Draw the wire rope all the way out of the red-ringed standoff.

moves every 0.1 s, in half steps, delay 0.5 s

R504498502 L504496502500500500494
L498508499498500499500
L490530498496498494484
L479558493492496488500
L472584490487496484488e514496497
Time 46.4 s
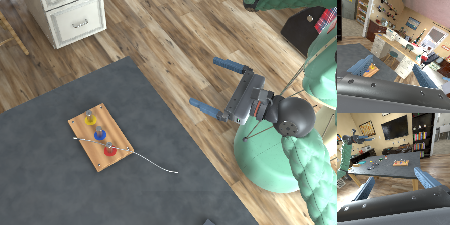C559 R567677496446517418416500555110e641775586 L537651360416516552548477585110e652726270

L464602487484496480500e518492494
R502496501 L464604487484496480488e510488496
L464606487484494480500e506484496
L462610486483494478488e500478494
L462608486483494478500e494474493
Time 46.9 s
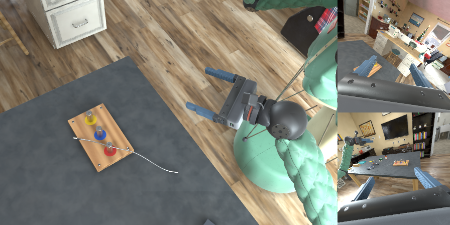C559 R567677496446517418416500555110e642775586 L534660359416523550545477586082e653727269

R504498502 L462608486483494480487e487472495
L464604487484494480500e483468495
L464604487485494479493e476468494
L462606488485494479500e463474500
L456606490483494480500
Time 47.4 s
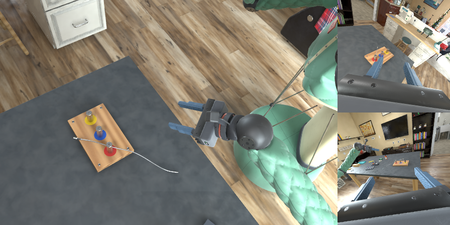C559 R567677496446517418416500555110e641775586 L523688355420544541538483591056e657725268

L457596495484496480500
L454594500484496480500
L462574502487496484500e436456508
L473550502489496489500e452472506
L487526501e466488508
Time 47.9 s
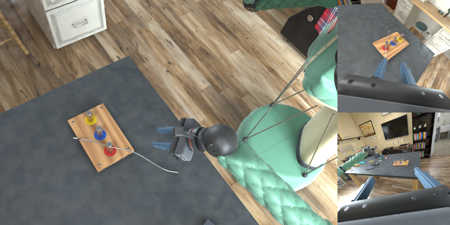C559 R567677496446517418416500555110e641775586 L512717352429563530530489595036e653719267

L497508501499498497500
hold
hold
hold
hold
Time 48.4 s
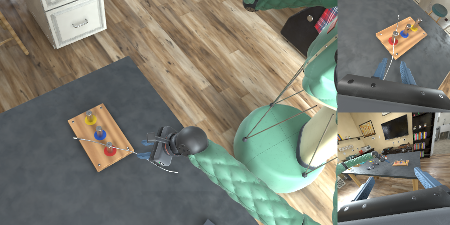C559 R567677496446517418416500555110e641775586 L502738351437575520526497596036e640710268

hold
L504492502
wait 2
L504496502
hold
L501496503
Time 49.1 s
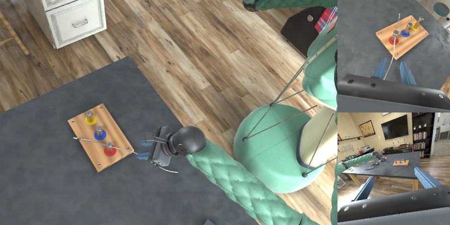C559 R567677496446517418416500555110e642775586 L502738351438576519526496597036e639710269

L491506505
L480518507498498499500
L471528507497496501500
L466534509499496502500
L471530507
L480522507
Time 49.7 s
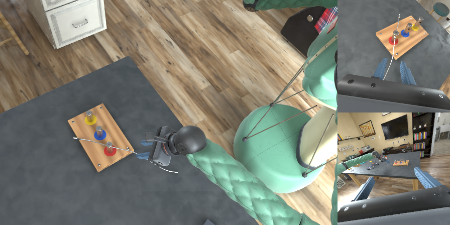C559 R567677496446517418416500555110e641775586 L501738352438576519526496597036e639710269

L492510503
L499500502
hold
L502496501500500500464
hold
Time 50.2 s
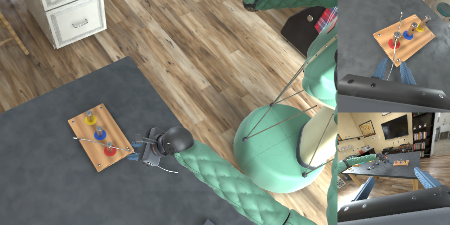C559 R567677496446517418416500555110e641775586 L493747354437576517523497597036e631703270

hold
L504496502
hold
hold
hold
hold
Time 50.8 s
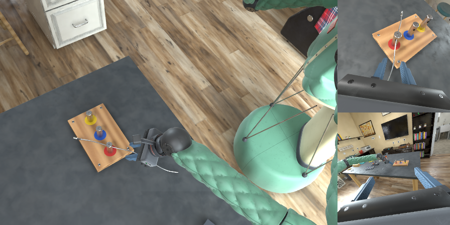C559 R567677496446517418416500555110e641775586 L492748354437576518523497597032e630701271

L519494497
L538494492
L554492486
L559490484e549540492
L563490485
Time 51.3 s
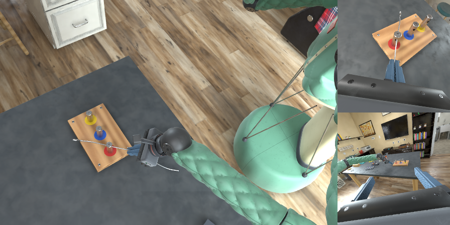C559 R567677496446517418416500555110e641775586 L493748354437576518523497597001e630701271

L560492486
L553492488
L546496489
L543496490
L541496491
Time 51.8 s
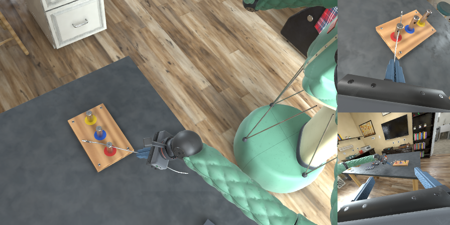C559 R568677496446517418416500555110e641775586 L502747351437576518523497597001e640711269

L541496491e530516502
L539496490e530512500
L538496492
L541496491
L538494492
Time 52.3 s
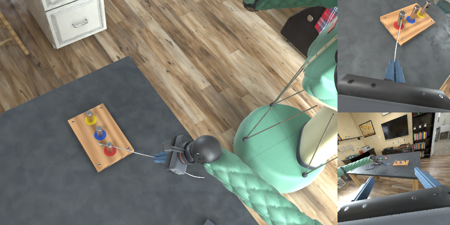C559 R567677496446517418416500555110e641775586 L515746347437576517523497597001e653722268

L538494492
L536492491e527528509
L531490494e520544515
L519492497e505534513
Le496514505
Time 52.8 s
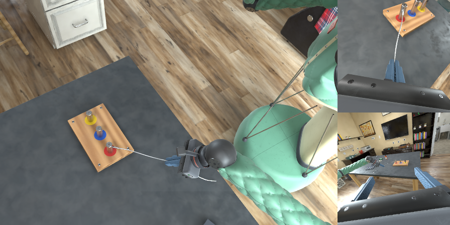C559 R567677496446517418416500555110e641775586 L525746345437576518523497597001e664729269

hold
hold
hold
hold
hold
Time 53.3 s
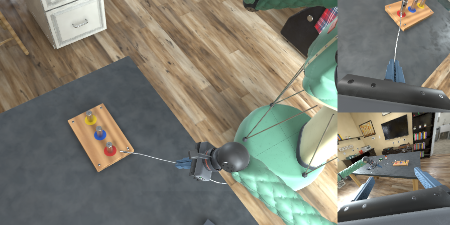C559 R567677496446517418416500555110e641775586 L533745343437576518523497597001e671738271

L500496485500498500500
L497498466498494499500
L493504449498492499500
L492512447500492500500
L495524461
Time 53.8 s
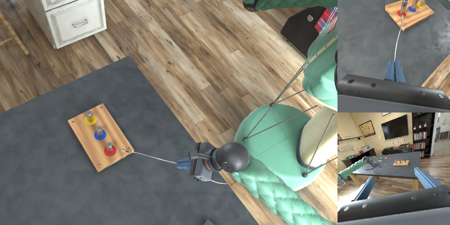C559 R567677496446517418416500555110e641775586 L532745343437576518523497597001e671738271

L499530478499498502500e510502502
L501530492
L502524496
L501512498
hold
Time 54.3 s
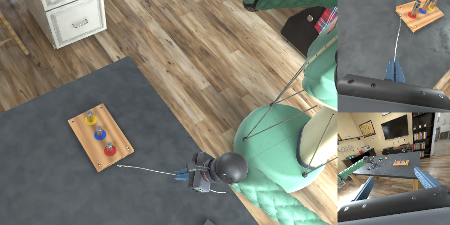C559 R567677496446517418416500555110e641775586 L530747332437576514518497598001e674740272

hold
hold
hold
L504496502500500500519
hold
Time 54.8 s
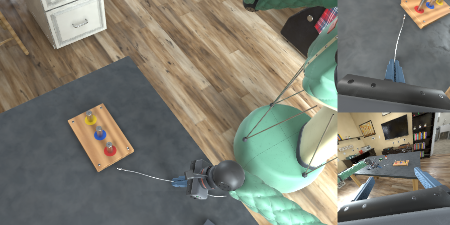C559 R567677496446517418416500555110e641775586 L530754330436576514518498598001e677742273

hold
hold
L502494501500500500507
L506480500
L511460500500500500514
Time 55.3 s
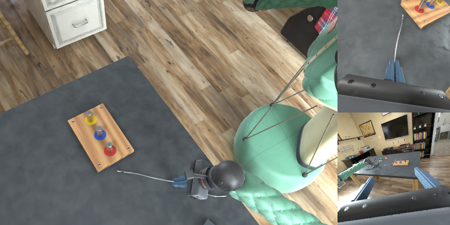C559 R567677496446517418416500555110e641775586 L530754330437576514518497598008e677742273

L517434501e489486495
L520412500500500500513e485482494
L524400499e483484493
L522404499500500500506e479484493
L518426499e479484493
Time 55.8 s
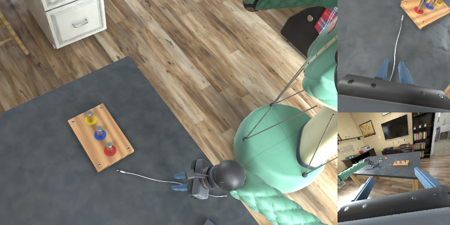C559 R567677496446517418416500555110e641775586 L531752330437576514518497598038e677742273

L513448501
L508474501
L504486502
hold
hold
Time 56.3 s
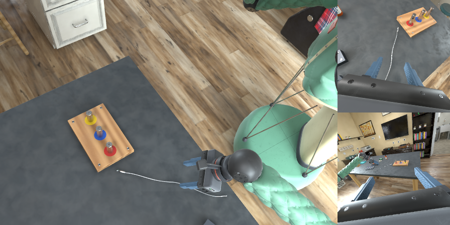C559 R567677496446517418416500555110e642775586 L536730330437576514518497598060e675739272

hold
hold
hold
hold
hold
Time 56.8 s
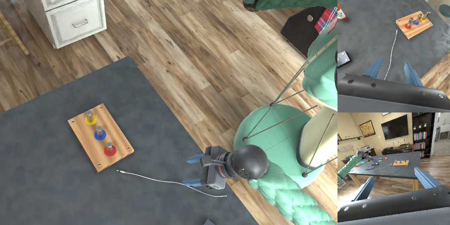C559 R567677496446517418416500555110e641775586 L537726330437576514518497598060e673738271

hold
hold
hold
hold
hold
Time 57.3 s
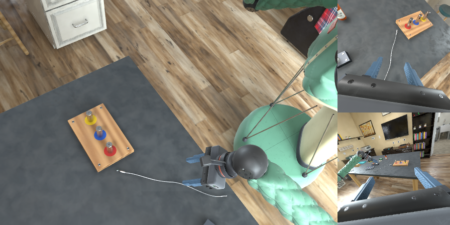C559 R567677496446517418416500555110e641775586 L537726330437576514518497598060e673738271

done
